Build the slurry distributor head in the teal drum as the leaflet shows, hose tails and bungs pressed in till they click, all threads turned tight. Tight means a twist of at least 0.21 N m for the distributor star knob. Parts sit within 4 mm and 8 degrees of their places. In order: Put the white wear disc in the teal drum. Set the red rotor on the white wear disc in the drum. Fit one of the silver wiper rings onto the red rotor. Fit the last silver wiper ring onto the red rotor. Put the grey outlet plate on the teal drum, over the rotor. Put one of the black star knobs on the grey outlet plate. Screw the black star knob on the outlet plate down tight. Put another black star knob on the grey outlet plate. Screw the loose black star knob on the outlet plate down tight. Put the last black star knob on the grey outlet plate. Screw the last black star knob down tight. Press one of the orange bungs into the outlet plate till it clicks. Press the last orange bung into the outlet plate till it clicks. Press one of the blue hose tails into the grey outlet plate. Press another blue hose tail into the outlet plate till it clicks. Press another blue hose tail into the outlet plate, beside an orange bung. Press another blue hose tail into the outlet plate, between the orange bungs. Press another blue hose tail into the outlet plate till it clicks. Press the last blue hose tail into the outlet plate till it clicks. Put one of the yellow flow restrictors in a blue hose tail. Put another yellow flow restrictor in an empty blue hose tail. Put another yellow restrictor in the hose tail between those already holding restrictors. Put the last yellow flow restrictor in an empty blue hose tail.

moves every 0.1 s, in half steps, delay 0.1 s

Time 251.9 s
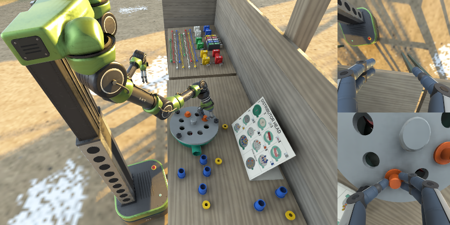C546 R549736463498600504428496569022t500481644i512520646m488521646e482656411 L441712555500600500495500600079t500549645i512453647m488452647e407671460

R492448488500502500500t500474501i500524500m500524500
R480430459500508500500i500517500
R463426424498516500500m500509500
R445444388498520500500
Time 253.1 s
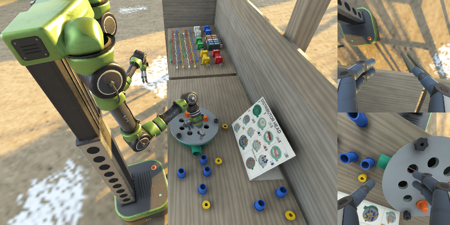C546 R525724415500600501449499586080t500451645i512548646m488548646e447673373 L441712555500600500495500600079t500549645i512453647m488452647e407671460

R424540351498524500500
R423542352498524500500
R428546360498522500500
R435552375498520500500
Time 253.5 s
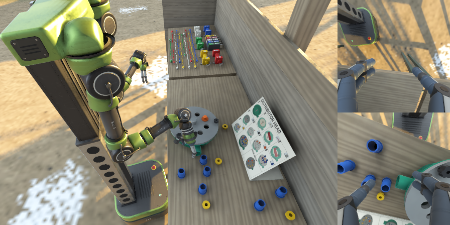C546 R513730390500600501461499592080t500451645i512548646m488548646e429672363 L441712555500600500495500600079t500549645i512453647m488452647e407671460

R448556401500518500500
R466556437
R482550468
R492534488498504500500
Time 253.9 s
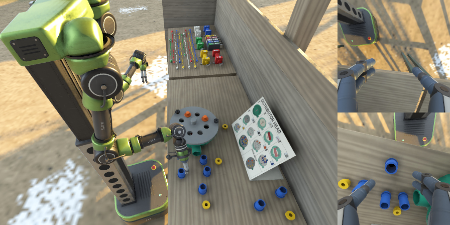C546 R506739375500600501470499595080t500451645i512548646m488548646e420669362 L441712555500600500495500600079t500549645i512453647m488452647e407671460

hold
hold
hold
hold
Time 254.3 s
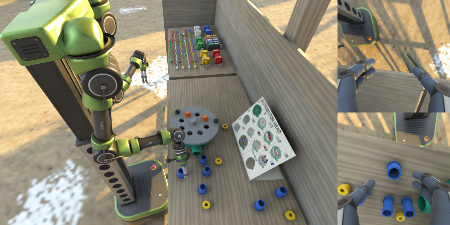C546 R505742374500600500471500596080t500451645i512548646m488548646e421670362 L441712555500600500495500600079t500549645i512453647m488452647e407671460

R494512499t500507500i500493500m500494500
R492524498t500513500i500487500m500487500
R488536497t500513500
R490542498500500502500t500512500i500488500m500488500
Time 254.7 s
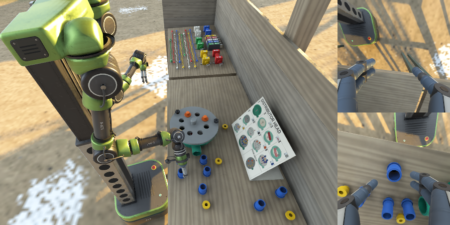C546 R504745374500600500471500596060t500461645i512538646m488538646e420669362 L441712555500600500495500600079t500549645i512453647m488452647e407671460

R492544498t500512500i500488500m500488500
R496540499t500512500i500488500m500488500
R498528500t500511500i500488500m500488500
R498514500t500504499i500496499m500496499
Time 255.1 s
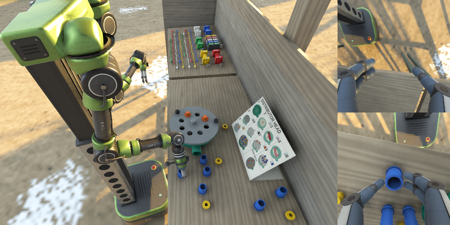C546 R503752374499600500471500596034t500474645i512525646m488526647e422670363 L441712555500600500495500600079t500549645i512453647m488452647e407671460

Rt500517494i500488496m500487496
Rt500531485i500477491m500476491
Rt500538479i500471488m500469487
Rt500536480
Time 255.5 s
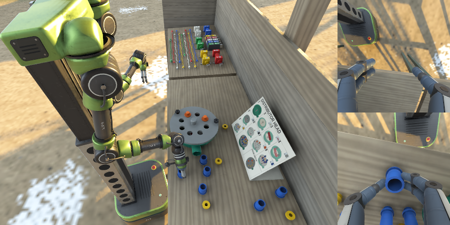C546 R503752374499600500471500596030t500478643i512524645m488525646e422670363 L441712555500600500495500600079t500549645i512453647m488452647e407671460

Rt500535481i500470488m500468487
hold
R498490498
R498470498500498498500
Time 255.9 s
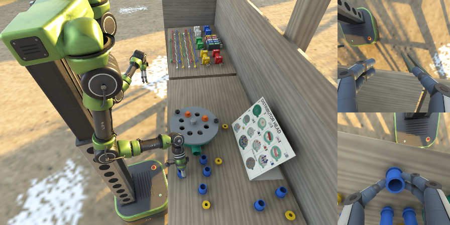C546 R503752374499600500471500596029t500478643i512523645m488525646e422670363 L441712555500600500495500600079t500549645i512453647m488452647e407671460

R500442508500486498500
R500412529502468500500
R502394558502452500500
R506392587502440500500
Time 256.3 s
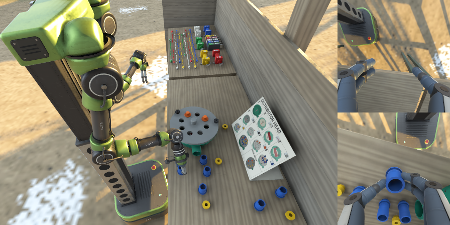C546 R504743376500600500462499592029t500478643i512523646m488525646e419669361 L441712555500600500495500600079t500549645i512453647m488452647e407671460

R506398612502434500500
R509406629503432503500
R509418639503430503500
R509428645503430503500
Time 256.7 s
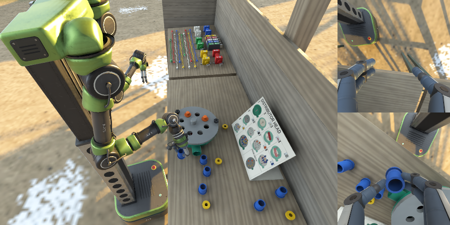C546 R505725397499600501428498569029t500478643i512523646m488525646e425670356 L441712555500600500495500600079t500549645i512453647m488452647e407671460

R508444651502430500500
R509458655502430500500
R509474657502432500500
R511488658502432500500
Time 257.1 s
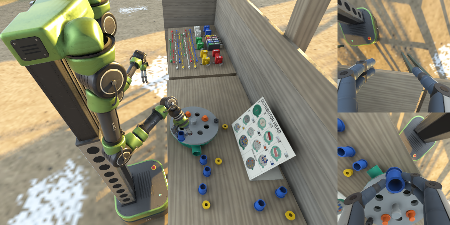C546 R507717422498600501407498537029t500478643i512523646m488525646e437672362 L441712555500600500495500600079t500549645i512453647m488452647e407671460

R509506647500436500500t500534482i500470487m500467486
R508524624500442500500
R505538589502454500500
R504546550502470500500
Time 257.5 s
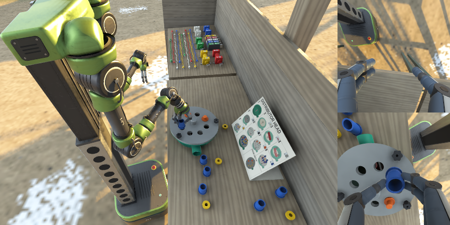C546 R508719441497600499400497507029t500478643i512523646m488525646e445673370 L441712555500600500495500600079t500549645i512453647m488452647e407671460

R500540520502484500500
R499526506
hold
hold
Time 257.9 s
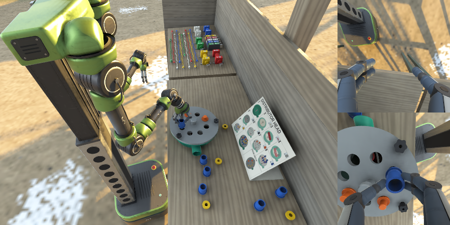C546 R508725446497600499400497497029t500478643i512523646m488525646e446673373 L441712555500600500495500600079t500549645i512453647m488452647e407671460

hold
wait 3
R499498496
hold
hold
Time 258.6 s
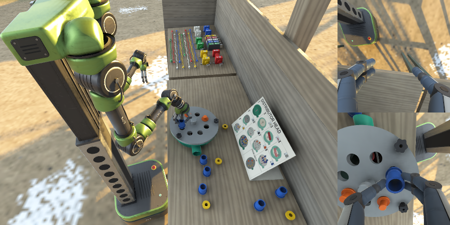C546 R509725446497600500400497497029t500478643i512523646m488525646e446673373 L441712555500600500495500600079t500549645i512453647m488452647e407671460

hold
R498500498t500534483m500467485
R501502496502500500500
R501506494
R501510494503500503500
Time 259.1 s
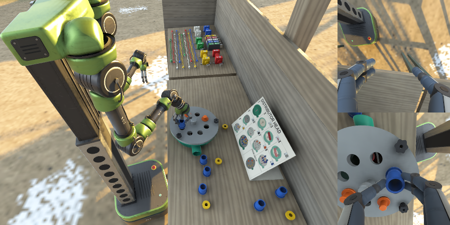C546 R509725446497600500400497497029t500478643i512523646m488525646e446673373 L441712555500600500495500600079t500549645i512453647m488452647e407671460

R499514496
R499514496
R498514498500500500500
R498514498
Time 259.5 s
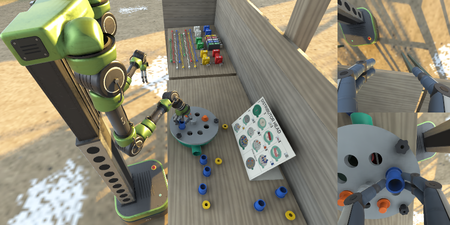C546 R509728445496600501400496497029t500478643i512523646m488525646e446673372 L441712555500600500495500600079t500549645i512453647m488452647e407671460

R498514498
R498516498
R498512498
hold
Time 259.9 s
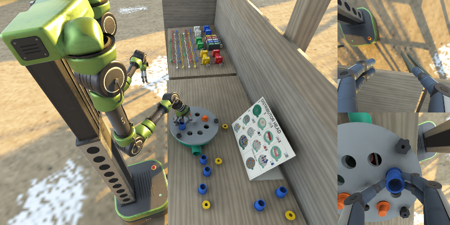C546 R509730445496600501400496497029t500478643i512523645m488525646e446673372 L441712555500600500495500600079t500549645i512453647m488452647e407671460

hold
R498510498
R498520498
R499526496
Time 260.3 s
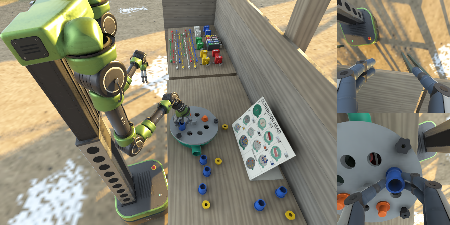C546 R509731446496600501400496497029t500478643i512523645m488525646e446673373 L441712555500600500495500600079t500549645i512453647m488452647e407671460

R499528496
R499530496t500535481i500471488m500469488
hold
R499520496
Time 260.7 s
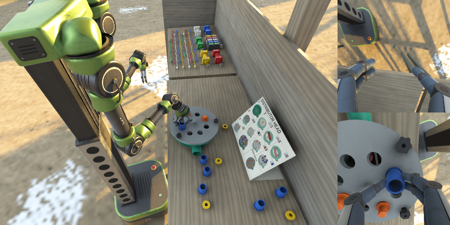C546 R509731446497600502400497497029t500478643i512523645m488525645e446673373 L441712555500600500495500600079t500549645i512453647m488452647e407671460

R497510493
R497500493
R497494493
R497494495
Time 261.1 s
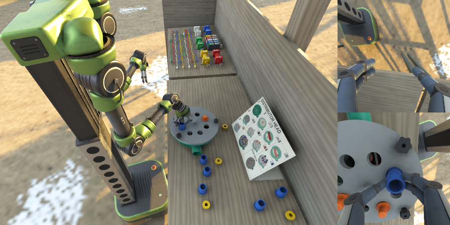C546 R509731446496600501400496497029t500479643i512524645m488526646e446673373 L441712555500600500495500600079t500549645i512453647m488452647e407671460

R497494495
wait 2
R497496495t500527488i500477492m500475492
Rt500510497i500492498m500491498
Rt500499500i500501500m500501500
Rt500498500i500502500m500502500
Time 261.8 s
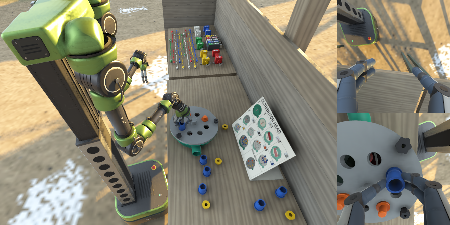C546 R509731446496600501400496497030t500478643i512524646m488526646e446673373 L441712555500600500495500600079t500549645i512453647m488452647e407671460

R499496496t500498500i500503500m500503500
R499494494t500497500i500504500m500504500
R500484482t500486501i500512501m500512500
R502476464500502498500t500477502i500520501m500519500
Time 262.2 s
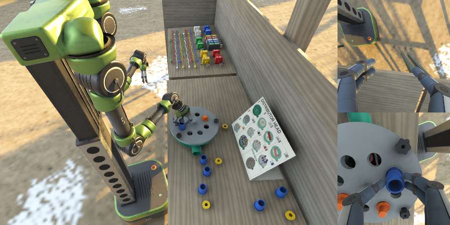C546 R509730445496600501400496497036t500474643i512527646m488529646e446673372 L441712555500600500495500600079t500549645i512453647m488452647e407671460

R504476423500510498500
R507482385499520496500i500512500
R510490351499526496500t500495500
R515496335497530495500
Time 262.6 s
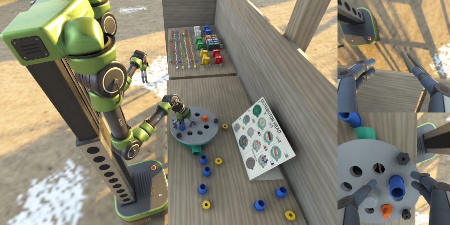C546 R510727435497600501400497501076t500453646i512545647m488547647e442673367 L441712555500600500495500600079t500549645i512453647m488452647e407671460

R528504332497532495500
R546510336497532495500i500501500
R570516347497532495500
R590522358497532495500
